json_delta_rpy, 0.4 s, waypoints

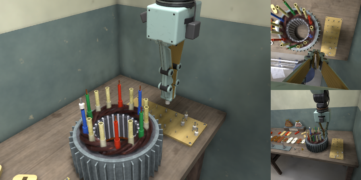R 736 -165 217, 1 -1 -100, -1 -100 1, 5. Camera 467 335 565, 52 -67 -52, -79 -61 -1

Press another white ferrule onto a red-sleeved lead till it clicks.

{"arm": {"position": {"x": 28.8, "y": 144.8, "z": 80.8}, "rotation": {"roll": 0.6, "pitch": 0.3, "yaw": 0.1}, "grip": 0.00}}
